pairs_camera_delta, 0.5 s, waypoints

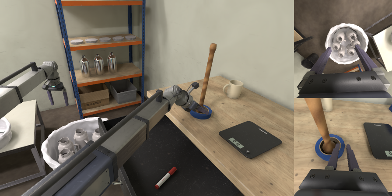R 288 64 906, 74 35 58, 39 47 -79, 23. L -541 33 1121, -2 86 51, -100 -4 3, 80. Camera 1461, 2 -86 -51

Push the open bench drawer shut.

R: position x=-184 y=+0 z=-10 rotation rx=+1.0 ry=-1.2 rz=-0.4
